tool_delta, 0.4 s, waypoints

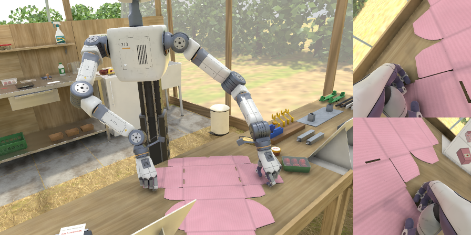R -155 669 911, -6 99 14, 40 15 -90, 23, tips 16 20 106, 17 73 108, 6 43 74, -10 40 66, -22 39 60. L 332 669 900, -4 99 14, -29 -15 95, 25, tips 16 -19 106, 16 -75 107, 7 -43 74, -10 -40 66, -21 -39 59. Base. Camera 669, -2 36 93, 100 7 0

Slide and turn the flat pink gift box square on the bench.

R494506499501498489502t500500501i499502500m500500500l501500500 L485568511499500496499t500500500i500501500m500500500r500500500l501500500 B500500500
